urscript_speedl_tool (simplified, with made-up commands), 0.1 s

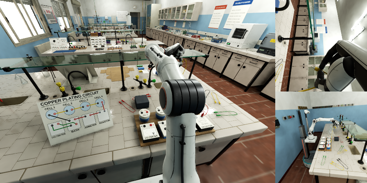R 336 268 744, 86 50 -7, 27 -34 90, 0, tips 24 51 154, 26 76 157, 9 64 89, -14 61 80, -31 59 73. Base. Camera 1599, 0 59 81, 100 0 0

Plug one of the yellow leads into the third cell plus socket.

speedl(in_tool([-0.168, 0.038, -0.091, -0.35, -0.22, -0.86]), a=5)
rq_move(255)
set_thumb([0.000, 0.000, 0.000])
set_index([0.000, 0.000, 0.000])
set_middle([0.000, 0.000, 0.000])
set_ring([0.000, 0.000, 0.000])
set_little([0.000, 0.000, 0.000])
set_base([0.000, 0.000, 0.00])
